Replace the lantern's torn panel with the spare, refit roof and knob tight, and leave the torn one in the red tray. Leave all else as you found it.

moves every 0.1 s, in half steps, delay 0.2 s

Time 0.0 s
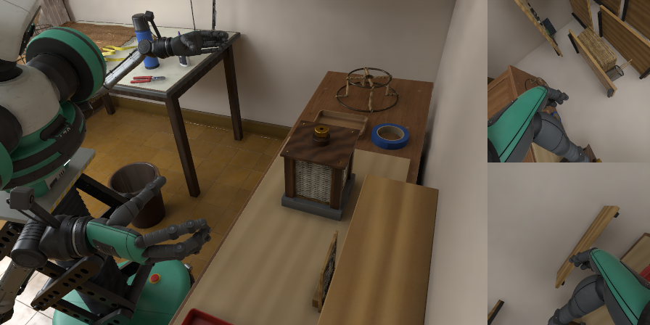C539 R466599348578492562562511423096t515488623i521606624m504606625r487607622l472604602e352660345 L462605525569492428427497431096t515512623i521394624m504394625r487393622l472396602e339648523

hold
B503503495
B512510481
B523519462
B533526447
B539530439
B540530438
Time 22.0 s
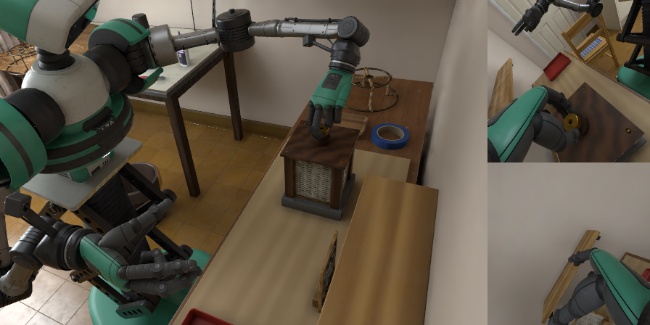C539 R467599333591492540540511409096t515488623i523606624m506606625r490540567l478539560e356660359 L534630434500600501552499585024t515473624i524434625m506434624r490460562l479460556e485587499

L499498498497386500500l500500498e463480588
L499498498497392500500m499508497r500499497l500500498
L499498498497396500500
L502498499500398500500i499507498r500499498l500499498
L502498499500396500500
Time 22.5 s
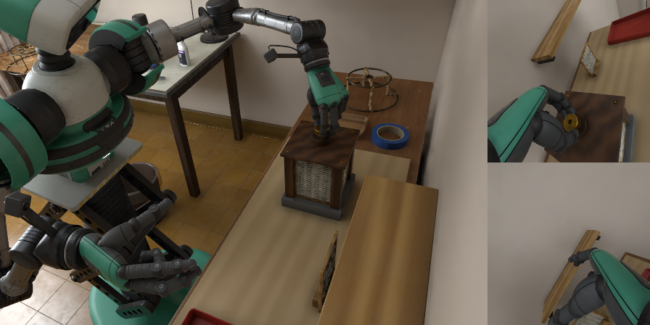C539 R467599333591492539540511409096t515488623i523606624m506606625r490540567l478539560e356660359 L534629433500600500459500591024t514473624i524434625m506433625r490459558l479460553e477584523

L502498499500392500500t504484496r500499499e506464472
L502496499499388498500
L502496499502384499500
L502498499502380499500r499499499e526470408
L502496499503378500500
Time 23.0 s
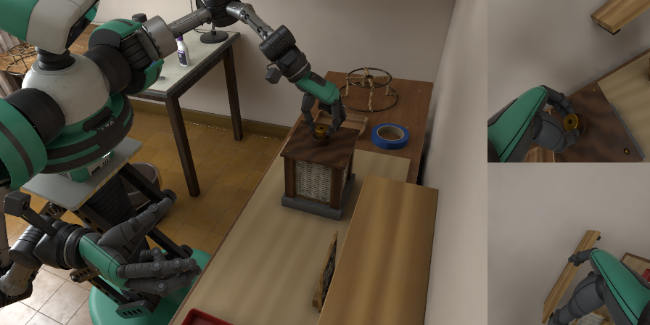C539 R467599333592492539540511409096t515488623i523606624m506606625r490540567l478539560e356660359 L534629433499600499403500524024t514473624i524434625m506433625r490458557l478459551e477577521

L502496499501378502500t503485496i499507498m500507498e521480384
L502498499501378502500t503486496
L502498499503378500500i499506498m500506498e506494378
L500500500502378503500e498494374
L500498500502398503500t501492498i499503499m500503499e491496398
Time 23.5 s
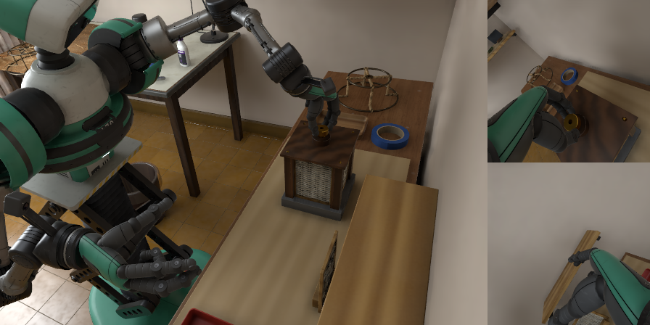C539 R467599333592492539540511409096t515488623i523606624m506606625r490540567l478539560e356660360 L534629433500600499430499428024t515473624i524434625m506433625r489457556l478459551e482572497

L500496500501442502500t500499500i500501500m500501500
L500498500503478500500t500501500i500499500m500499500
Lt500502500i500499500m500499500
Lt501502500i500498500m500498500
Lt501502500i500498500m500498500
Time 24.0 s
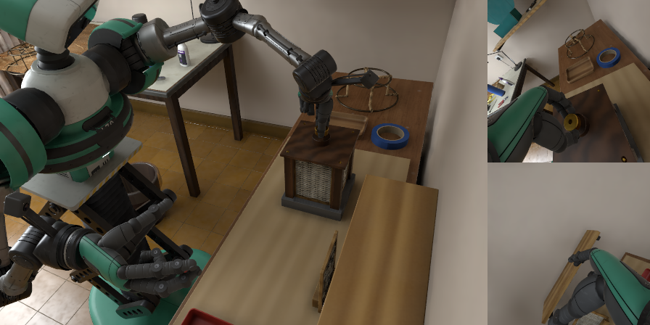C539 R467599333592492539540511409096t515488623i523606624m506606625r490540567l478539560e356660360 L534629433500600500481500402027t514474624i524432625m506432625r489457556l478459551e481572478

Lt501505500i500495500m500495500r500502502l500501502
Lr501503504l501502505
Lr500501506l500501504
L500498500499522498500r500500504
L500498500499564498500i500499500r500500502l500500502
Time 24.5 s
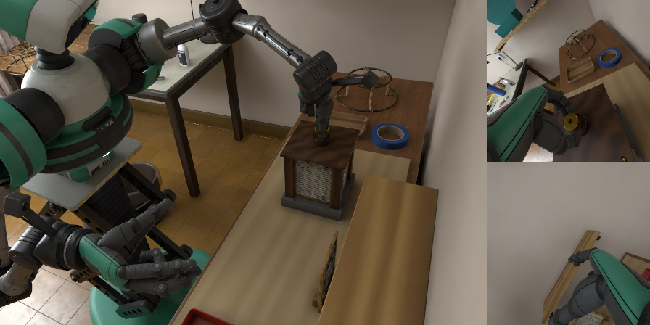C539 R467599333592492539540511409096t515488623i523606624m506606625r490540567l478539560e356660360 L534629433500600501481501402037t515479624i524427625m506427625r490460559l478460554e481572477

L500498503500602500500r500500502e497468589
L497498502502618499500r500500502
L498498501502620499500r500500502l500500502
L500498500499618498500r500500502e485502614
L501500502500618500500r500500502
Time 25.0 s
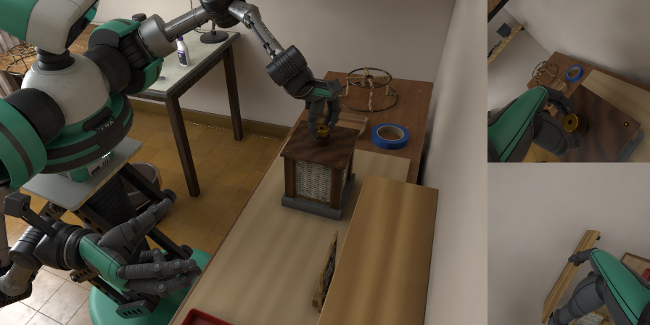C539 R467599333591492540540511409096t515488623i523606624m506606625r490540567l478539560e356660359 L534629433500600501422500437039t515480624i524426625m506426625r490459564l478460557e481567492

L498500501500620500500l501500501e478522604
L498498501500618500500
L500498503499612498500
L501500502499606498500l500501501
L501500502500600500500e492530532
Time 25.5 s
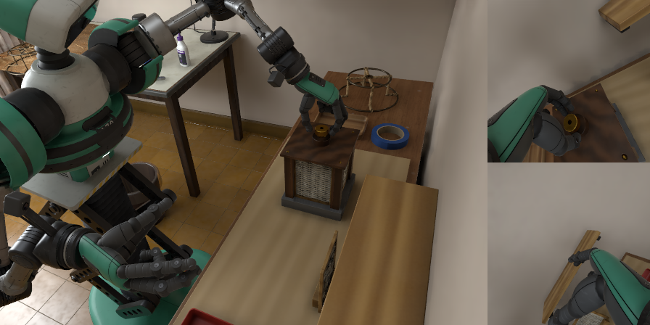C539 R467599333591492540540511409096t515488623i523606624m506606625r490540567l478539560e356660359 L533629433500600501406499534039t515480624i524426625m506426625r490460566l479460559e476571518

L501500502498598501500
Re500502500 L503498500498598501500e514542492
L501500502498600501500e526556472
L501500502498606501500t500496500i500503500m500504500
L501502502500614503500i500504500
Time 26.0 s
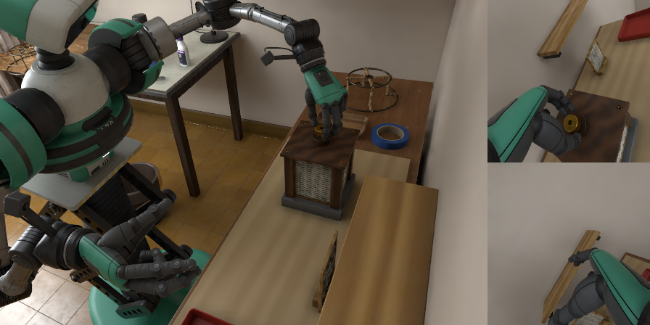C539 R467599333592492539540511409096t515488623i523606624m506606625r490540567l478539560e356660359 L534629433501600501465499594039t515480624i524426625m506426625r490460566l478461560e476580524

L502500499501618502500m500504500
L500500497501620502500t500497500i500504500m500504500
L499500498500604503500t500497500i500504500
L497500500500562503500
L498500501501524502500t500497500i499500500l501500499
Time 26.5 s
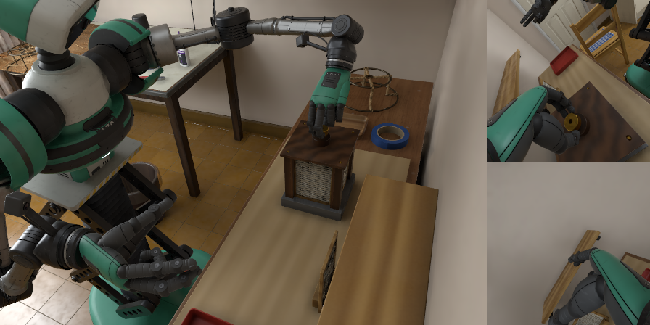C539 R467599333592492539540511409096t515488623i523606624m506606625r490540567l478539560e356660359 L534629433501600500558500581029t515476624i524431625m506432625r490460566l478461560e484588503

L498500501503506500500t500490498i499503500m500504499r500500498l501499498
L498500501503486500500t501484495i499506498m500507497r500500497l501500497e498494517
L499500498502444499500t501484495i499507498m500508497r500500497l501500497
L497498500500406500500t501483495i499507498m500509497r500500497
L496496501497384500500t501489498i500505500m500506499r500500497l501500497e472492632
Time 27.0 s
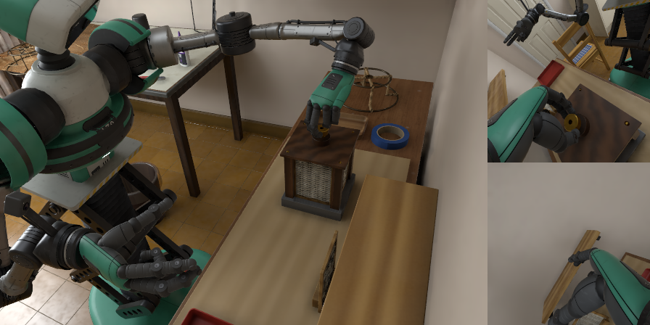C539 R467599333592492539540511409096t515488623i523606624m506606625r490540567l478539560e356660359 L534629434500600501567499574024t515473624i523434625m506434625r490460564l479461557e485588493

L497498500497382500500t501488497i500505499r500500497
L497498500497386500500t502486497i499506499m500508498r500500497l500500498
L499498498497392500500i499506498m500508497r500499497l500500498
L499498498497396500500t503486497l500499498e477470539
L500498500498398501500t504488497i499504499m500507498r500499498
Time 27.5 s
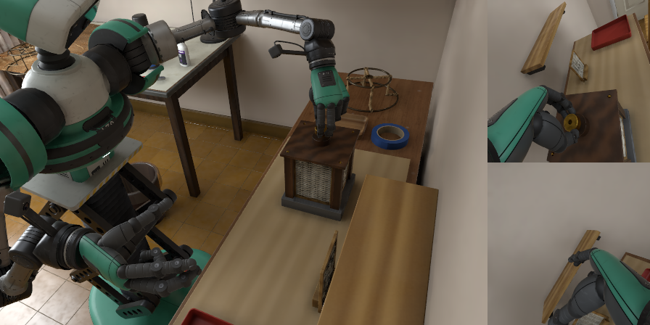C539 R467599333591492540540511409096t515488623i523606624m506606625r490540567l478539560e356660359 L534629433500600501478499598024t514473624i524434625m506434625r490460559l479461554e479586520

L500498500500396500500t504489497m500506498l500499499
L502498499500392500500t503490498i499504499m500506498r499499499l500499499
L502498499500388500500t502492498i499504499m500506498e514464453
L502498499500384500500r500499499l500499499
L502498499502380499500t503491498r500499499
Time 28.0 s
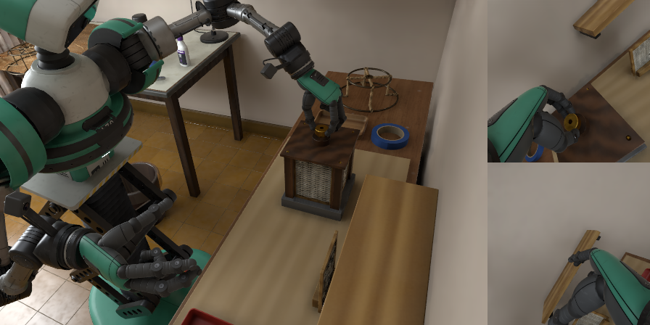C539 R467599333592492539540511409096t515488623i523606624m506606625r490540567l478539560e356660360 L534629433499600499410499544025t515473624i524433625m506433625r490458557l479459551e476579524

L502498499502378499500t503490498e525474396
L502498499503378500500t503489498i499505499m500507498
L502498499501378502500r500499500
L500500497502378503500m500506498e507496380
L499500498502378503500t502490498i500503499m500505498e494486377
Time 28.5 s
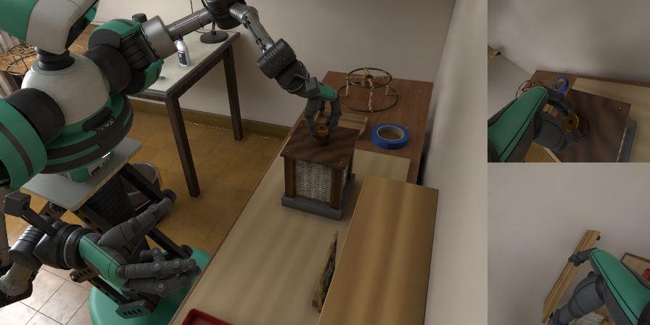C539 R467599333592492539540511409096t515488623i523606624m506606625r490540567l478539560e356660359 L534629433500600499416499446025t516474624i523434625m506434625r490457556l478459551e481572503

L500498497504394502500t501494499i500502500m500503499e488494392
L500498497503436500500t500499500i500501500m500501500
Lt500501500i499500500m499500500
L500498500500496500500t501502500i499499500m500499500
Lt501503500i500498500m500499500
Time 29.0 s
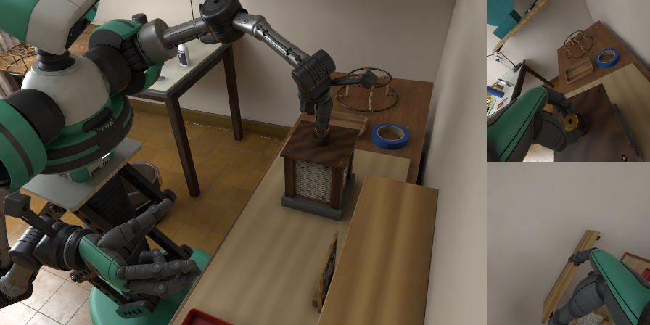C539 R467599333592492539540511409096t515488623i523606624m506606625r490540567l478539560e356660359 L534629433500600500480500402026t515474624i524433626m506432626r490457556l478459551e481572478

Lt501503500i500497500m501498500
Lt500505500i500494500m500493500r500502502l500501501
Lr500501504l500501503
Lt499503500r500501504l501502506
Lm500499500r500501503
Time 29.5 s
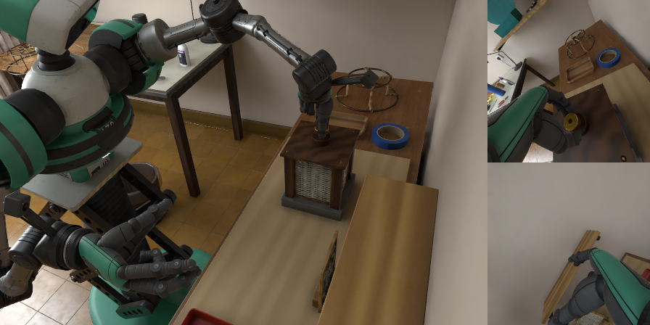C539 R467599333592492539540511409096t515488623i523606624m506606625r490540567l478539560e356660359 L534629433500600500481500402036t516479624i523427626m506427626r490458557l478459551e481572478

L498500501500524500500m500501500r500503504l500500503
L500500500500568500500r500502504l500500503
L500498503502604499500i501500500l500500502e495466591
L500496503502618499500
L497496502502620499500r500499501l500500501
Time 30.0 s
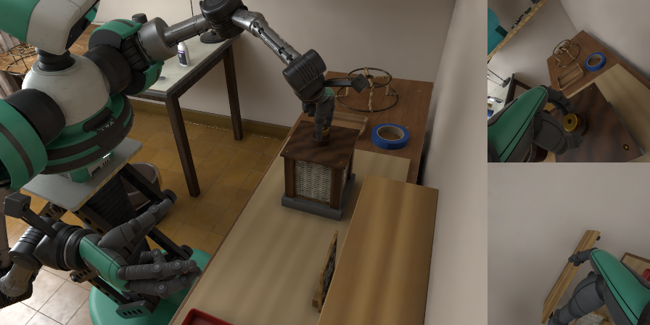C539 R467599333591492540540511409096t515488623i523606624m506606625r490540567l478539560e356660359 L534629433500600500453500412040t515481624i523425626m506426626r490461564l478461558e481571483

L498500501500620500500r500499501e485504614
L500500500500620500500r500499501
L500500500500620500500e478526604
L498500501499616498500
L500498503499610498500
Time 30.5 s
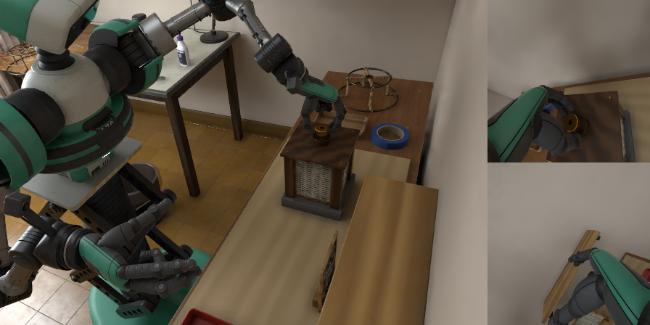C539 R467599333591492540540511409096t515488623i523606624m506606625r490540567l478539560e356660359 L534629433500600501400500496040t515481624i524426626m506426626r490460566l478461559e478568509

L501498502500606500500e487534548
L501500502498600501500
L502500499498598501500
L501500502498598501500
L501498502498602501500e525552470
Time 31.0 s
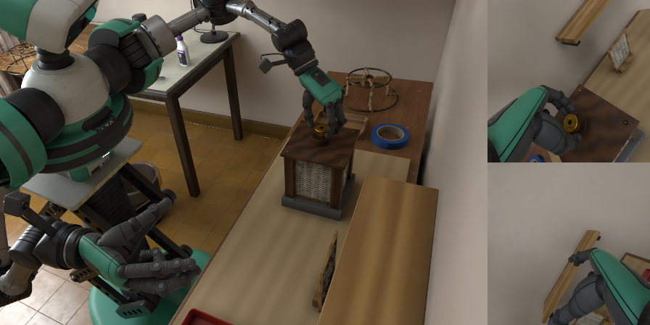C539 R467599333591492539540511409096t515488623i523606624m506606625r490540567l478539560e356660359 L533629433500600501437499578040t515481624i524426626m506426626r490460566l478461559e475576524

L501500502498606501500t500495500i500506500m500505500
L500502500500614503500
L502500499501618502500t500495500i500506500m500506500
L500500497501622502500t500495500i500504500m500504500
L499502498500600503500t500496499i499503499m500502499
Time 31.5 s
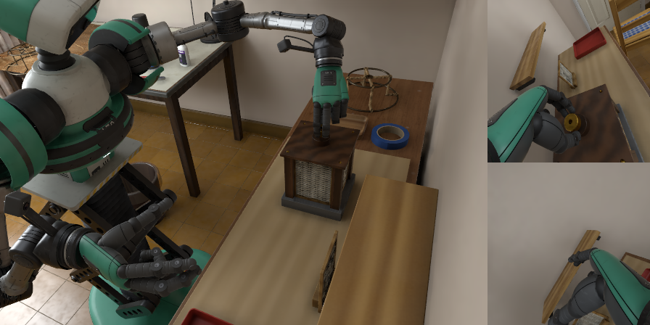C539 R467599333592492539540511409096t515488623i523606624m506606625r490540567l478539560e356660359 L534629434501600500523499597031t515477624i524431626m506430626r490460566l478461559e481586515

L497500500500558503500t501491498i499506498m500505498r500500498l501500498
L498500501501520502500t501484495i499508497m500507497r500500497
L498500501503506500500t500483495l501500497
L498498501503482500500t500483495i499509498m500507497r500500497e499494521
L497498500501440502500r500500497l501500498
